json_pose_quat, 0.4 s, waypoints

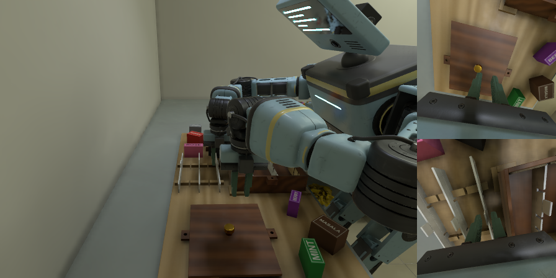R 484 -87 64, 0 1 -100, -100 0 0, 21. L 451 218 142, 0 -1 -100, -100 0 0, 21. Base. Camera 558 754 511, -4 -92 -39, -100 4 2
{"right": {"position": [0.484, -0.087, 0.064], "rotation": [0.004, -0.706, 0.709, 0.002], "gripper": 0.021}, "left": {"position": [0.451, 0.218, 0.142], "rotation": [0.001, 0.706, -0.708, 0.004], "gripper": 0.021}, "base": [0.000, 0.000, 0.000]}

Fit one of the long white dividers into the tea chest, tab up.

{"right": {"position": [0.484, -0.087, 0.060]}}
